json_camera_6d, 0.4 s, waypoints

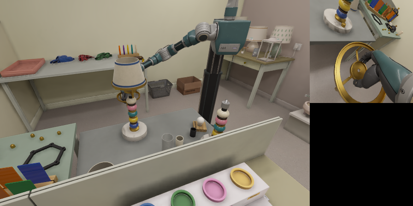R -202 -23 1177, 0 86 52, -50 45 -74, 61, tips 15 8 124, 24 84 126, 6 84 125, -10 43 56, -22 42 51. Base. Camera 659, -1 -86 -52
{"arm": {"position": [-0.202, -0.023, 1.177], "rotation": [0.864, 0.256, -0.433, -0.503, 0.448, -0.739], "gripper": 0.061, "thumb": [0.015, 0.008, 0.124], "index": [0.024, 0.084, 0.126], "middle": [0.006, 0.084, 0.125], "ring": [-0.010, 0.043, 0.056], "little": [-0.022, 0.042, 0.051]}, "base": [0.000, 0.000, 0.000]}

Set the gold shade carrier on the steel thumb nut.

{"arm": {"position": [-0.080, -0.054, 1.072], "rotation": [0.860, 0.256, -0.441, -0.510, 0.447, -0.735], "gripper": 0.047, "thumb": [0.016, 0.032, 0.121], "index": [0.023, 0.071, 0.125], "middle": [0.006, 0.072, 0.123], "ring": [-0.010, 0.043, 0.056], "little": [-0.021, 0.042, 0.051]}, "base": [0.000, 0.000, 0.000]}
